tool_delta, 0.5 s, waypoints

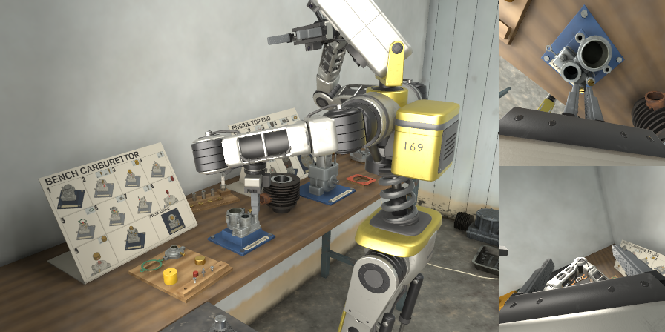R 96 60 1217, -80 7 -60, -59 15 80, 110. L 8 560 1225, 0 100 0, 16 0 99, 12. Base. Camera 1482, -1 33 95, 100 2 0

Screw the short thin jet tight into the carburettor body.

R500500500 L500500500500500573488 B500500500
